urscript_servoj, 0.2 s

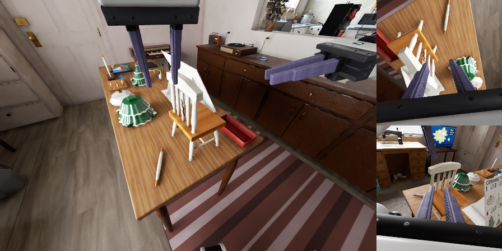R joints 43 63 -1 96 -49 88 -41, 434 -265 325, 21 93 -32, 97 -23 -1, 23. L joints 128 11 -86 83 -74 102 -99, 453 10 326, 34 4 -94, -12 99 0, 50. Torso joints 217. Base. Head -8 42. Camera 153 -12 442, 74 -10 -67, -14 -99 0
servoj([0.7489, 1.1034, -0.0202, 1.6799, -0.8527, 1.5442, -0.7182]) # right
rq_move(209) # right
servoj([2.2389, 0.1852, -1.4980, 1.4461, -1.2837, 1.7721, -1.7353]) # left
rq_move(155) # left
set_torso([0.217])
set_base([0.000, 0.000, 0.0000])
set_head([-0.1399, 0.7332])

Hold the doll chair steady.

servoj([0.9795, 0.9809, -0.2099, 1.5374, -0.8970, 1.6810, -0.7806]) # right
servoj([2.3409, 0.0490, -1.5622, 1.1785, -1.2167, 1.8151, -1.7871]) # left
